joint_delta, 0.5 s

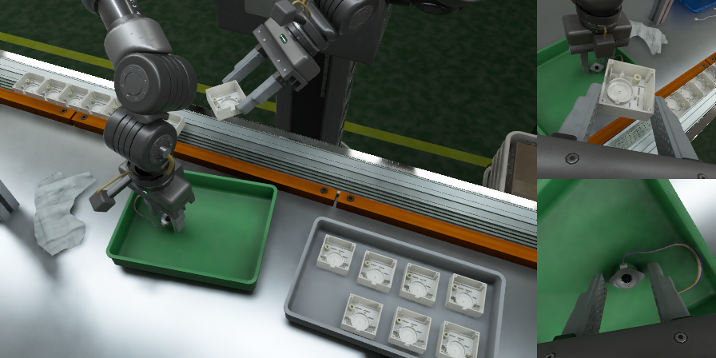R joints 117 -3 -129 71 -60 38 1, 605 -61 25, 0 0 -100, -28 -96 0, 43. L joints 140 23 -112 141 -38 -25 -16, 447 13 193, 58 -59 -56, -71 -70 0, 49. Torso joints 629. Camera 941 248 743, -53 -20 -82, -35 94 0

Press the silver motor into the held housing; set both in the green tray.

R499500501500499498500485 L500500500500500500500493
